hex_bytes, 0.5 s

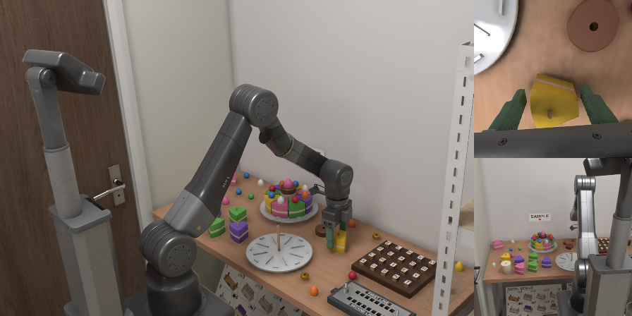R 250 965 1468, 0 100 0, 62 1 78, 70. Base. Camera 999, -3 41 91, 100 7 0

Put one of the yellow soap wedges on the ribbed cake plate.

7F97FE867800800800BA2800800800
